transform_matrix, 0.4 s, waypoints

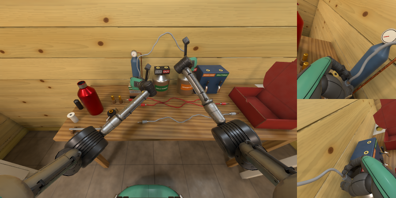R 760 -231 257, 91 15 -40, 15 -99 -3, 19, tips 15 39 125, 24 70 127, 6 76 127, -10 40 66, -21 39 59. L 713 63 155, 90 -16 -41, -16 -99 3, 13, tips 15 -32 124, 24 -55 126, 6 -64 125, -10 -40 66, -22 -39 60. Base. Head 0 38. Camera 130 -1 524, 72 0 -69, 0 -100 0
right matrix: 0.395 0.147 0.907 0.760 0.034 -0.989 0.145 -0.231 0.918 -0.026 -0.395 0.257; gripper: 0.019; thumb: 0.015 0.039 0.125; index: 0.024 0.070 0.127; middle: 0.006 0.076 0.127; ring: -0.010 0.040 0.066; little: -0.021 0.039 0.059
left matrix: 0.407 -0.162 0.899 0.713 -0.037 -0.986 -0.161 0.063 0.913 0.032 -0.407 0.155; gripper: 0.013; thumb: 0.015 -0.032 0.124; index: 0.024 -0.055 0.126; middle: 0.006 -0.064 0.125; ring: -0.010 -0.040 0.066; little: -0.022 -0.039 0.060
base: 0.000 0.000 0.000
head: 0.001 0.664

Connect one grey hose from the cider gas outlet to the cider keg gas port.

right matrix: 0.394 0.153 0.906 0.760 0.035 -0.988 0.152 -0.227 0.918 -0.028 -0.395 0.257; gripper: 0.000; thumb: 0.015 0.046 0.125; index: 0.024 0.066 0.126; middle: 0.006 0.071 0.126; little: -0.021 0.039 0.060
left matrix: 0.407 -0.163 0.899 0.713 -0.037 -0.986 -0.162 0.064 0.913 0.033 -0.407 0.155; gripper: 0.000; thumb: 0.016 -0.043 0.122; index: 0.023 -0.051 0.124; middle: 0.006 -0.060 0.124; ring: -0.010 -0.040 0.063; little: -0.021 -0.039 0.057
head: 0.001 0.663
